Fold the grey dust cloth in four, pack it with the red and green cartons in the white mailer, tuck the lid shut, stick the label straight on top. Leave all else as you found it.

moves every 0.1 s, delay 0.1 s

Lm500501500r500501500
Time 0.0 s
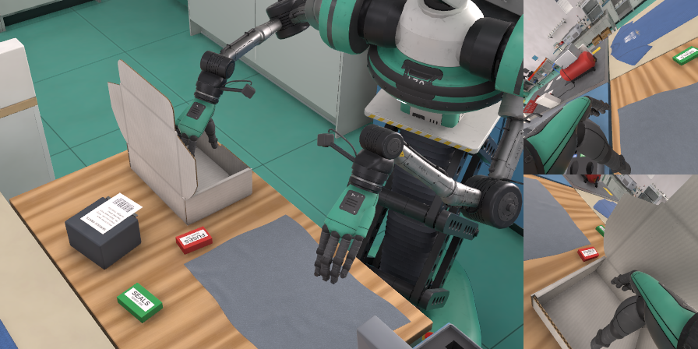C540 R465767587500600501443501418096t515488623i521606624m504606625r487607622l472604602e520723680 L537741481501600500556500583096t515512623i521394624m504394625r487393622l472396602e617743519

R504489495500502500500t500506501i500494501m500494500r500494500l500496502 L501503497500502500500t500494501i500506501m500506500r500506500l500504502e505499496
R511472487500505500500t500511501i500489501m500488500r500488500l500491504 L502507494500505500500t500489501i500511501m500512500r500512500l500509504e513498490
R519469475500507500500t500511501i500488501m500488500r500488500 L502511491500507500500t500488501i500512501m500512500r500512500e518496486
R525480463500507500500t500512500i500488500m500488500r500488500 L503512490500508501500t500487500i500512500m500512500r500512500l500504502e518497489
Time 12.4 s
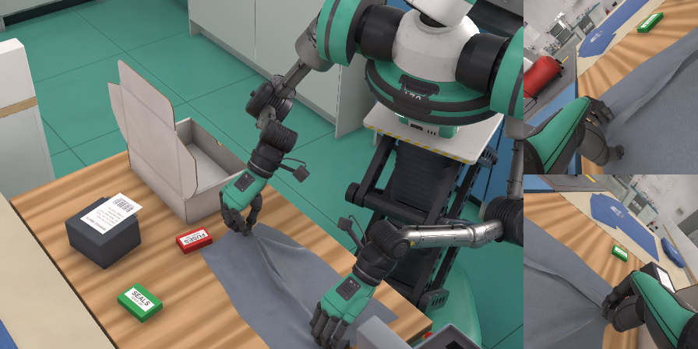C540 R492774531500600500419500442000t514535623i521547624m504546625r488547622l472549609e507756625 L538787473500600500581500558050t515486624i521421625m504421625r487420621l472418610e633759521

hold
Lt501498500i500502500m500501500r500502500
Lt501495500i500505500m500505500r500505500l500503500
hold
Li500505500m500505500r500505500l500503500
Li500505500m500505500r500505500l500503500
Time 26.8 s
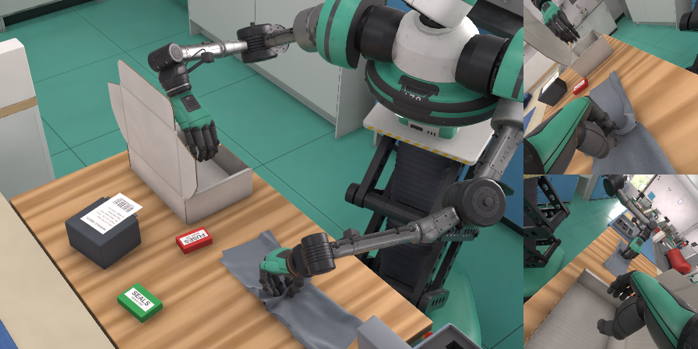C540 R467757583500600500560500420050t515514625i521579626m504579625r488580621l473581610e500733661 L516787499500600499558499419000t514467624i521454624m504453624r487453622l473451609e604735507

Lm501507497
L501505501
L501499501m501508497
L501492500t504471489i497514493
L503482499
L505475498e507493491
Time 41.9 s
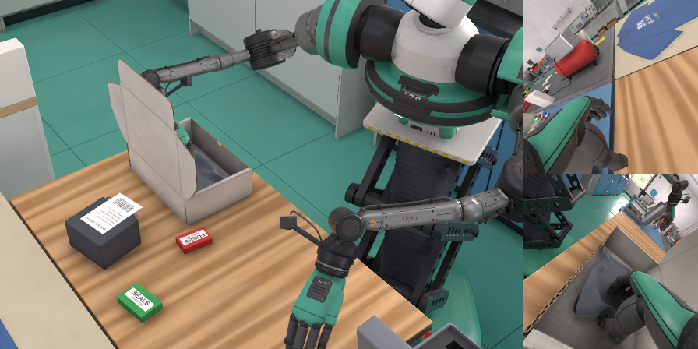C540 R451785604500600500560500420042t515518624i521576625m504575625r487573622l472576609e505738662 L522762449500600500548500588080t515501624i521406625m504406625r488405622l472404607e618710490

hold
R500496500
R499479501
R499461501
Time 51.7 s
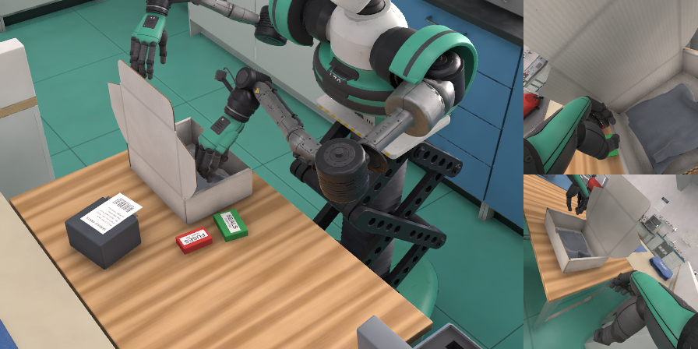C540 R432752666497600492468491406081t515499624i521594625m504594625r487595622l473595607e512742704 L474760569501600500579499561025t515472624i521433626m504430625r488428621l473414610e540717512

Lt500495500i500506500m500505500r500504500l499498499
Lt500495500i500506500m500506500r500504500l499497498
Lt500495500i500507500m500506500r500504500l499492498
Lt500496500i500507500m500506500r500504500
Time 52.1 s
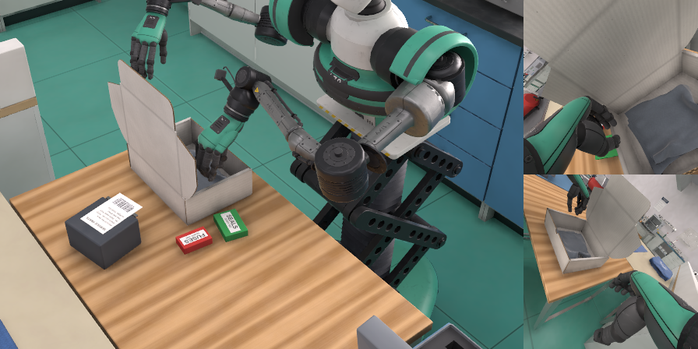C540 R432752666497600492468491406081t515499624i521594625m504594625r487595622l473595607e512742704 L474760569500600501579500561013t515467625i521440626m504437626r487433621l473417611e540717511

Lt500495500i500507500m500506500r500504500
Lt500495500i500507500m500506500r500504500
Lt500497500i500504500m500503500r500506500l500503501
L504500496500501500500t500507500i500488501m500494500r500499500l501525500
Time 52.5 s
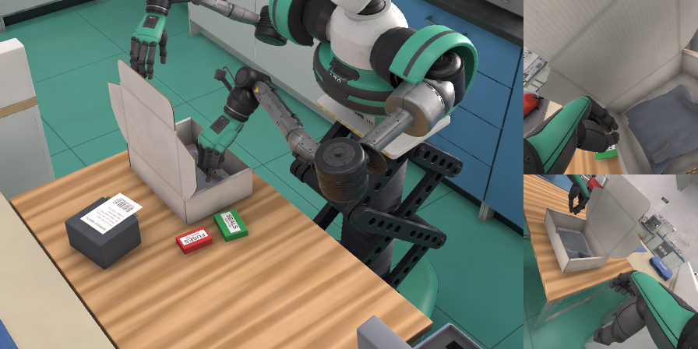C540 R432752666497600492468491406081t515499624i521594625m504594625r487595622l473595607e512742704 L474760569500600501579500561002t515462625i521447626m504443626r488437621l472410609e540717511

L511500489500503500500t500514500i500484500m500488500r500495500l501518500
L516500484500505500500t500518500i500482500m500483500r500487500l500504499
L517501483500506500500t500518500i500483499m500487500r500484500l500489499
L516502483500506500500t500518500i500482499m500485500r500481500l500486500
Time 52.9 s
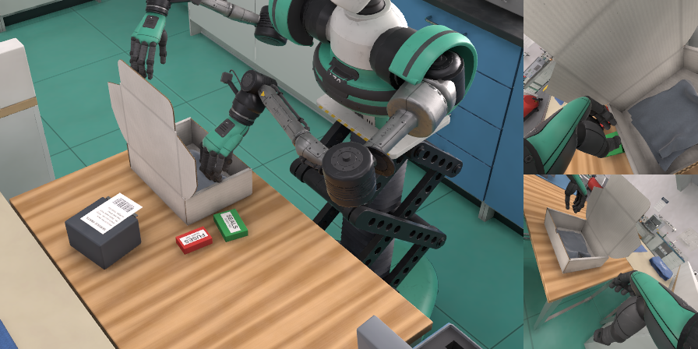C540 R432752666497600492468491406081t515499624i521594625m504594625r487595622l473595607e512742704 L478760565500600501581500558025t515473625i521433626m504433626r488433621l473428610e544717507

L515502483500505500500t500518499i500481499m500483500r500485501l500485498
L515504483500505500500t500514499i500486499m500483499r500486500l500488498e523495483
L514508484500505500500
L511512485500505500500t500504500i500497500
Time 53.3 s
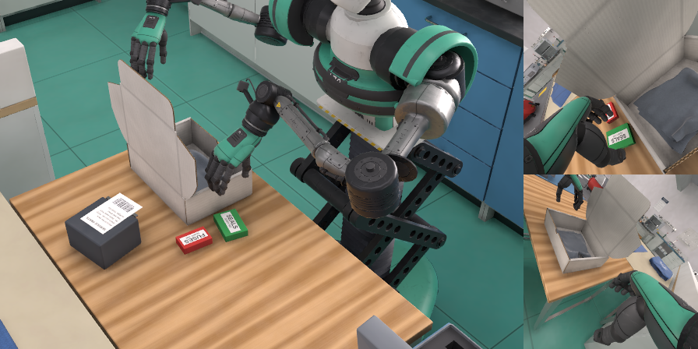C540 R432752666497600492468491406081t515499624i521594625m504594625r487595622l473595607e512742704 L485762557500600501586500551067t515494624i521411625m504413626r487413622l472409608e554716499

L507517488500505500500m500499500
L503520491500505499500
L499521493500505500500
L496521494500505500500
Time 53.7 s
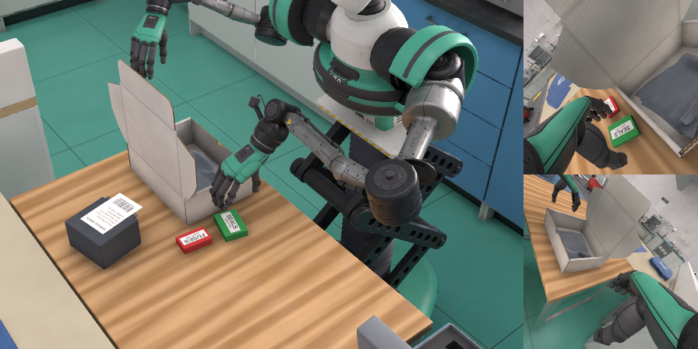C540 R432752666497600492468491406081t515499624i521594625m504594625r487595622l473595607e512742704 L488768552500600500590500545075t515498624i521408625m504408625r487408622l472406608e562717495

L493521494500505500500
L494515496500504500500
L497507498
hold
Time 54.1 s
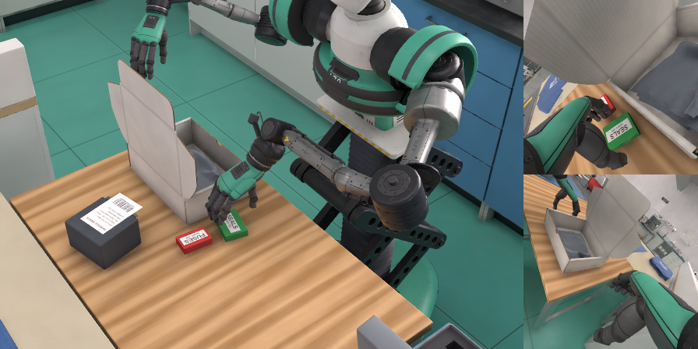C540 R432752666497600492468491406081t515499624i521594625m504594625r487595622l473595607e512742704 L486777550501600500592499538075t515498624i521408625m504408625r487408622l472406608e565720495

hold
hold
hold
L499508498
L497517497500499500500e499504502
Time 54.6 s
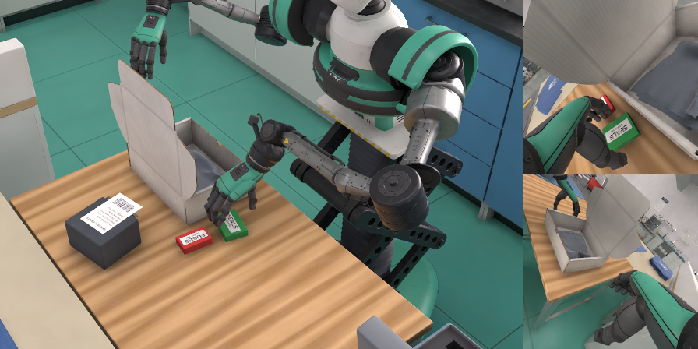C540 R432752666497600492468491406081t515499624i521594625m504594625r487595622l473595607e512742704 L485777549500600500593500538075t515498624i521408625m504408625r487408622l472406608e565720495

L497521497e499506503
L499520498500499500500e499507503
L501512500
hold
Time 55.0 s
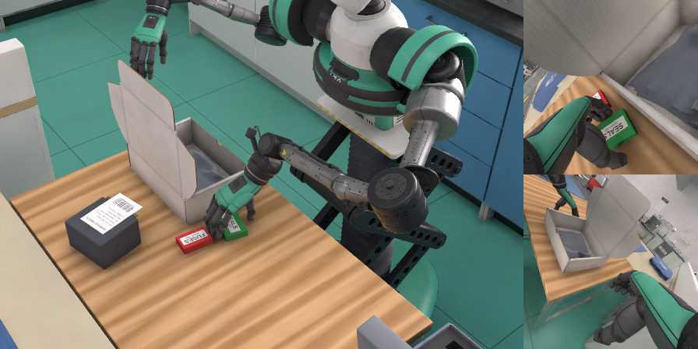C540 R432752666497600492468491406081t515499624i521594625m504594625r487595622l473595607e512742704 L485786548501600500592499539075t515498624i521408625m504408625r487408622l472406608e565722496

L500500501
Lt500497500i500503500m500503500r500503500l500502501
L500500500t500495500i500505500m500505500r500505500l500504502
Lt500495500i500505500r500505500l500504501
Lt500495500i500505500m500505500r500505500l500504501
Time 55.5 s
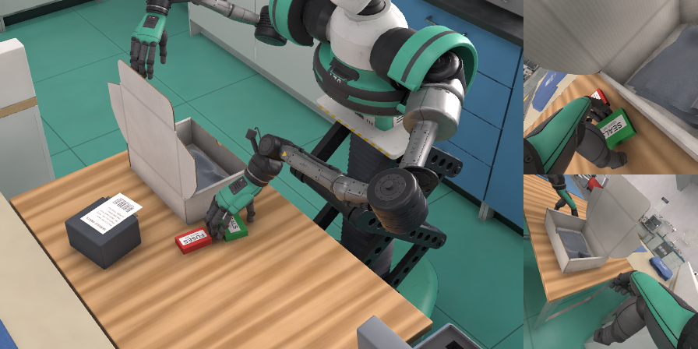C540 R432752666497600492468491406081t515499624i521594625m504594625r487595622l473595607e512742704 L485786548500600500592500539070t515496624i521411625m504410625r488411622l472408608e565723496

Lt500495500i500505500m500505500r500505500l500506500
Lt500495500i500505500m500505500r500505500l500506500
Lt500495500i500505500m500505500r500505500l500505500
Lt500496500i500505500m500505500r500505500l500505500
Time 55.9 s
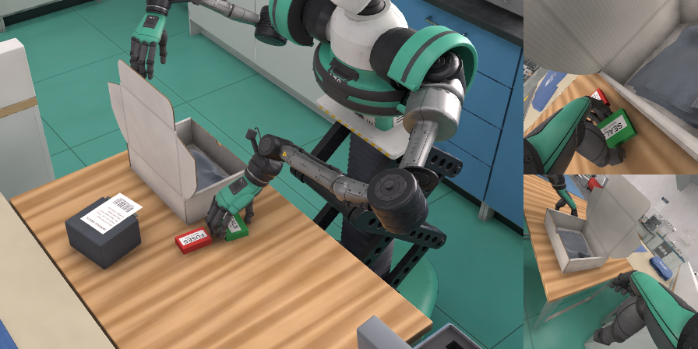C540 R432752666497600492468491406081t515499624i521594625m504594625r487595622l473595607e512742704 L485786548500600500592500539058t515490624i521417625m504416625r488417622l473416609e565723496

Lt500496500i500505500m500505500r500505500l500505500
Lt500501500i501500500m500505500r500505500l500505500
Lt500499500i500501500m501500500r500501500
Lt500489499i500505500m500501500r500501500
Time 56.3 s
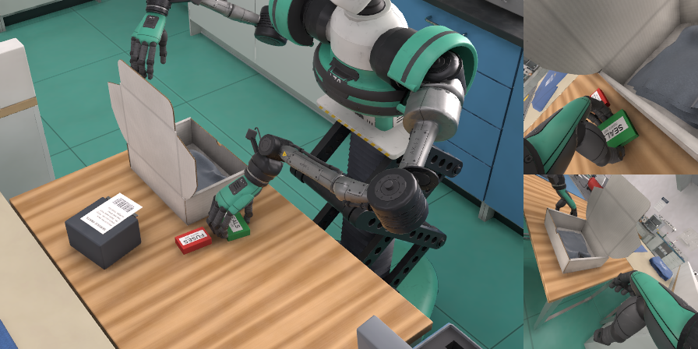C540 R432752666497600492468491406081t515499624i521594625m504594625r487595622l473595607e512742704 L485786548500600500592499539052t515489624i521421626m504421625r488422622l472422609e565723496

Lt501477497i499510499m500503499r500502500
Lt501472495i499514498m500506499
Lr500504499
Lt501474494i500517497m500509498l500503500
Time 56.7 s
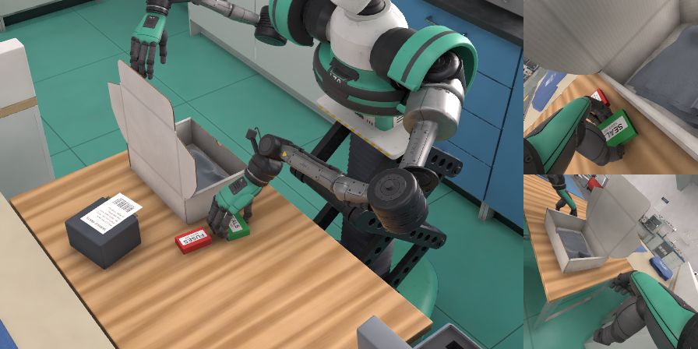C540 R432752666497600492468491406081t515499624i521594625m504594625r487595622l473595607e512742704 L485786548500600500592500539049t516485624i521421626m504421625r487422622l472423609e565723496

hold
Ll500502500
Li500516497
L500496500
L501477501
L502458502500499500500t500474495
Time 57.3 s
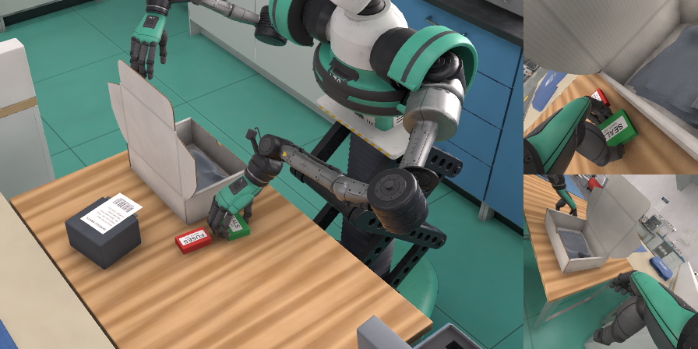C540 R432752666497600492468491406081t515499624i521594625m504594625r487595622l473595607e512742704 L485786548500600500592499539048t516485624i521422625m504422625r487422621l472426609e565723496

L501451505499496500500e491482498
L498455511499492500500e481484504
L491464521500490500500e469490513
L484473529500491499500e460495522
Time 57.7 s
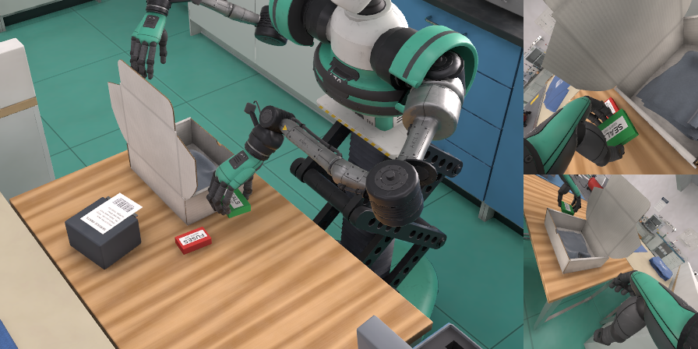C540 R432752666497600492468491406081t515499624i521594625m504594625r487595622l473595607e512742704 L485767551500600500590500545048t516486624i521422625m504422625r487422621l472426609e561716495

L477483537500492499500e454499531
L472491541500493500500e454501537
L470498542500494500500e459502541
L471503539500496500500e466503541
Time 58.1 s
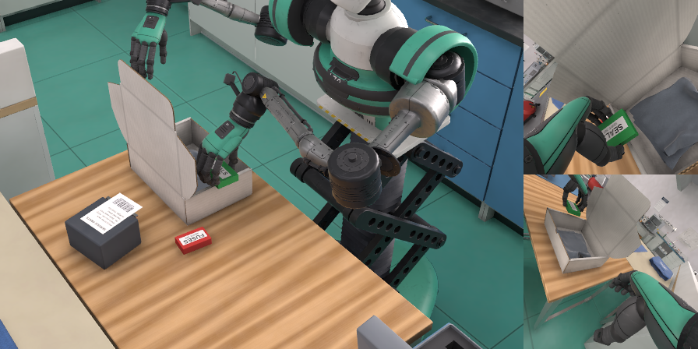C540 R432752666497600492468491406081t515499624i521594625m504594625r487595622l473595607e512742704 L476760566500600500583500555049t516486624i521422625m504422625r487422621l472426609e543715507

L477513532500497501500e476506535
L483525524500498501500t499473495e485511527
L490537514e494515518
L495544507e500518511
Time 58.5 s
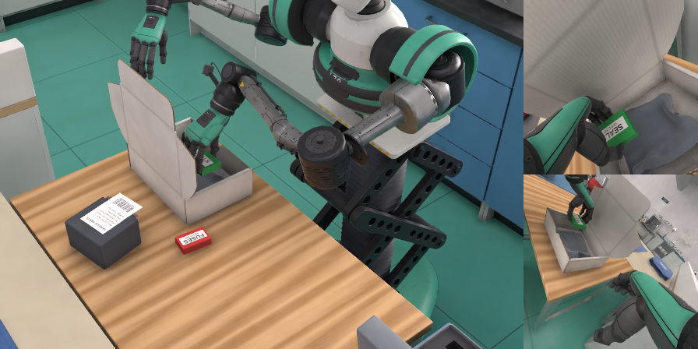C540 R432752666497600492468491406081t515499624i521594625m504594625r487595622l473595607e512742704 L465765580501600500580500560049t515486624i521422625m504422625r487422621l472426609e532718523

L499539502e503516506
L501528500e503511503
L501518499
L501512499t501479496i500511498m500506499r501503500
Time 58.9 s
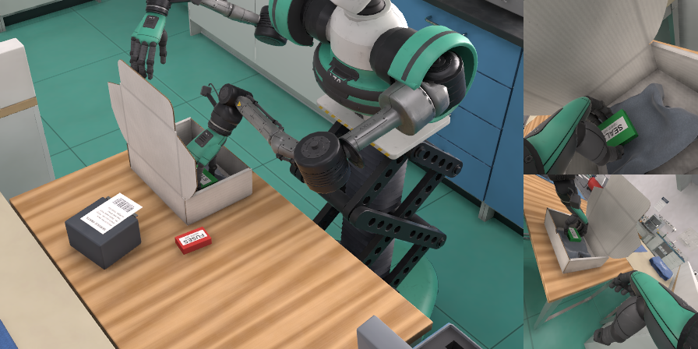C540 R432752666497600492468491406081t515499624i521594625m504594625r487595622l473595607e512742704 L464781581500600500580500560049t514486624i521422625m504422625r487422621l472426609e532724526

L500505500500499500500t500493500i500504500m500502500r500501500
L500501500t500501500i500499500m500499500r500499500l500499500
Lt500501500i500499500m500499500r500499500l500498500
Lt500501500i500498500m500498500r500498500l500497500
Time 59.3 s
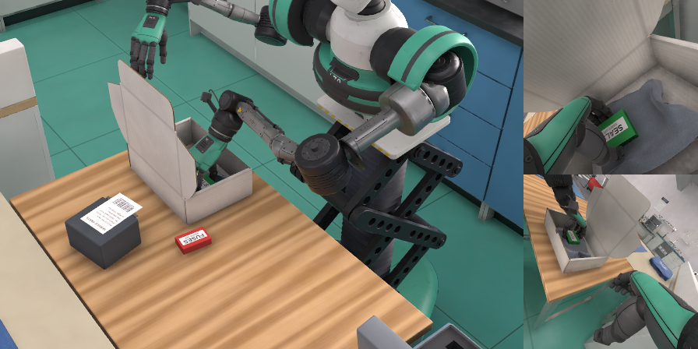C540 R432752666497600492468491406081t515499624i521594625m504594625r487595622l473595607e512742704 L464784581500600500580500560051t515488625i521421625m504421625r487422622l472426609e533725527

Lt500501500i500498500m500498500r500497500l500497500
Lt500505500i500494500m500494500r500494500l500493500
Lt500507500i500492500m500492500r500492500l501489500
Lt500505500i500494500m500494500
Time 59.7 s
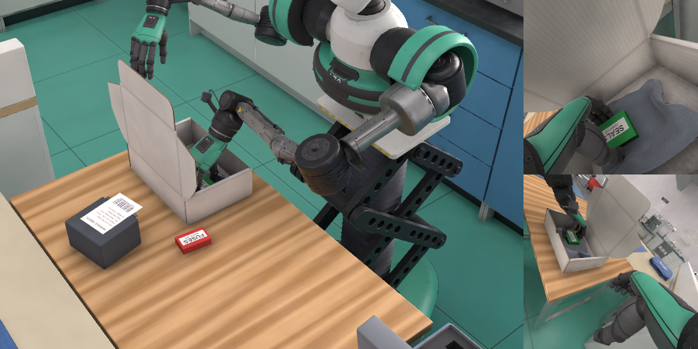C540 R432752666497600492468491406081t515499624i521594625m504594625r487595622l473595607e512742704 L464784581500600500580500560057t515490625i521418625m504418625r487418622l472421609e533725527

Ll501496500
L500496500l500499500
L500477500t500499500l500498500
L501457499
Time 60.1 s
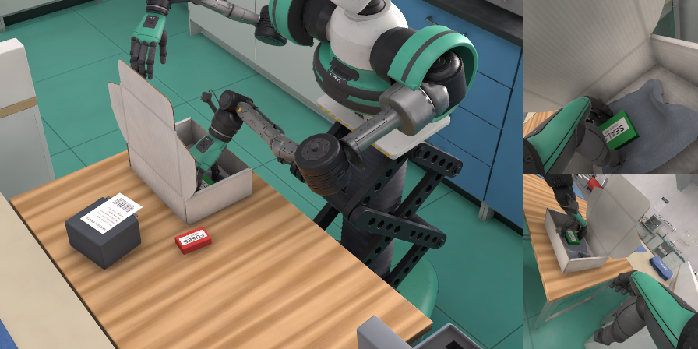C540 R432752666497600492468491406081t515499624i521594625m504594625r487595622l473595607e512742704 L464783581500600500580500560068t515495625i521412625m503412625r487412622l473412609e533725526

L503451496l500498500e497479491
L506456493500501500500e500480488
L512468487500507500500e509485478
L518481480500514500500e519490467
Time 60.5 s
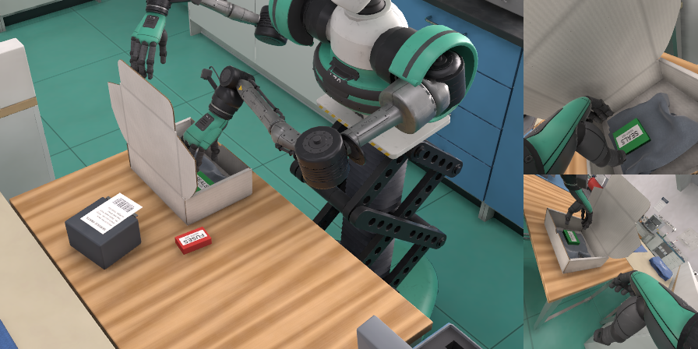C540 R432752666497600492468491406081t515499624i521594625m504594625r487595622l473595607e512742704 L465765580500600500580500560067t515494625i521412625m503412625r487412622l473411609e532718523

L524493472500518500500e531494459
L527500468500519500500e540496456
L529503467501519500500e546496458
L530505467501519500500e551495462
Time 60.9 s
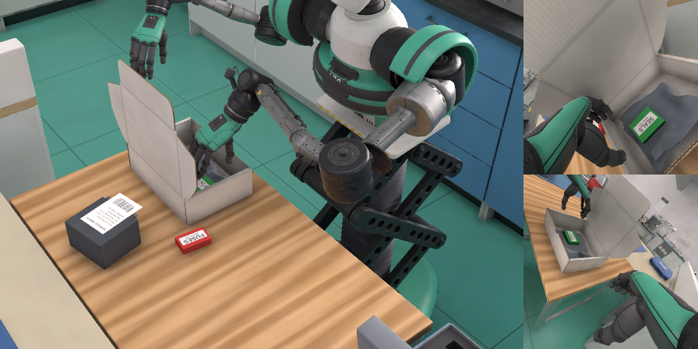C540 R432752666497600492468491406081t515499624i521594625m504594625r487595622l473595607e512742704 L475760569499600500592501539067t515494625i521412625m503412625r487412622l473412609e544715506

L527505466500519500500
L523505465500519499500
L517507462501519499500
L510508459502519500500
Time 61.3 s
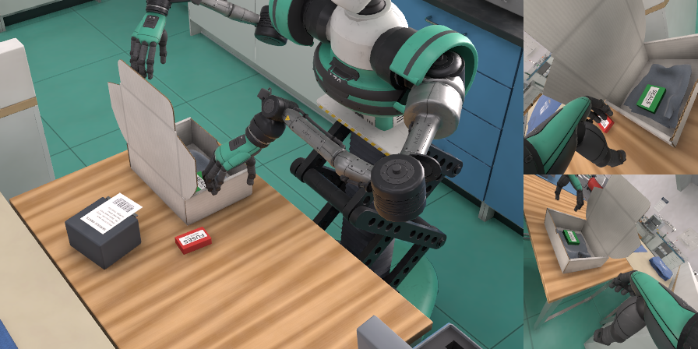C540 R432752666497600492468491406081t515499624i521594625m504594625r487595622l473595607e512742704 L486762555500600500599500512067t515494625i521412625m503412625r487412622l473412609e566712492

L503508457502519500500
L499509457501519500500
L494509460501519500500
L489509465502519500500
